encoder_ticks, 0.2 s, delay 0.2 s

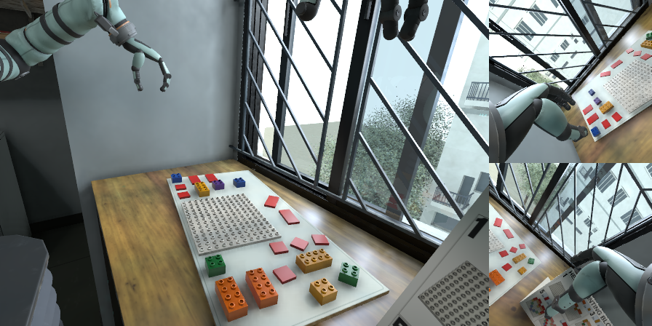R joints 128 79 -79 118 -119 102 -143, 470 -170 403, 0 0 -100, 100 0 0, 81, tips 13 -10 103, 18 89 104, 3 90 105. L joints -1 91 44 125 119 -102 69, 405 384 318, 0 -2 -100, -100 -1 0, 43, tips 13 -11 105, 20 -67 105, 5 -67 105. Torso joints 188. Camera 296 -316 356, 47 82 -33, 88 -48 5
3508,2942,1152,3391,692,3205,425,81,13,-10,103,18,89,104,3,90,105,2037,3080,2545,3475,3405,886,2831,43,13,-11,105,20,-67,105,5,-67,105,188

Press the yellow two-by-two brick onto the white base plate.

3506,2942,1151,3392,691,3202,427,81,13,-10,103,18,89,104,3,90,105,2156,2934,2395,3385,3311,888,2890,43,13,-11,105,20,-67,105,5,-67,105,189
